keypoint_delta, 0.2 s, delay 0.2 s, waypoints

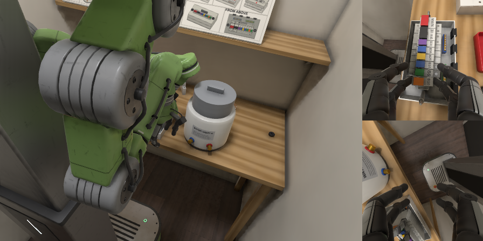R -21 525 485, 0 100 0, -68 0 -73, 58, tips 19 -37 146, 18 37 146, -18 37 147, -18 -37 146. L -78 568 673, -51 86 6, 28 10 95, 58, tips 18 37 146, 18 -36 147, -18 -28 148, -18 28 149. Base. Camera 1442, 6 68 73, 100 -8 0

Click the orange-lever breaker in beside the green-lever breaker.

R500500500503500504497500497t500500500i500500500m500500500r500499500 L500487500501500499500499500m500513498r500485497 B500500500
